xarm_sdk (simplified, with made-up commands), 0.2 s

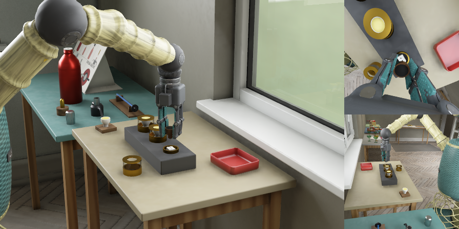R 700 0 120, 0 -1 -100, 90 -44 0, 31. Camera 579 -1669 746, 7 94 -32, 100 -8 -1
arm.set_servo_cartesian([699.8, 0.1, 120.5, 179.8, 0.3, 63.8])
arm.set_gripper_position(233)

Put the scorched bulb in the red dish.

arm.set_servo_cartesian([707.6, -0.5, 140.1, 179.8, 0.2, 64.3])
arm.set_gripper_position(3)
